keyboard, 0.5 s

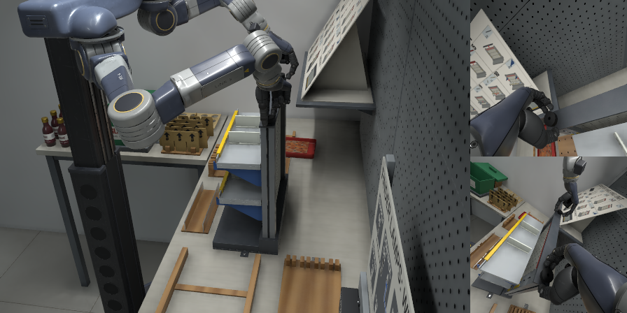R 64 502 1080, -1 100 0, 30 0 95, 37, tips 15 21 124, 24 72 125, 6 73 125, -10 41 66, -22 39 59. L 124 503 1394, 0 100 -1, -100 0 -5, 37, tips 15 -21 124, 24 -72 125, 7 -73 126, -10 -41 65, -21 -39 60. Base. Camera 912, -2 50 87, 100 4 0

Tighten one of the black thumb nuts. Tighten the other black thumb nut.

R> s1 q61 x20 thumb 1 14 -2 index -1 -9 -1 middle 0 -11 -2 ring 0 0 -1 L> d1 r1 s1 q60 x13 thumb 0 -6 0 index 0 7 0 middle 0 8 -1
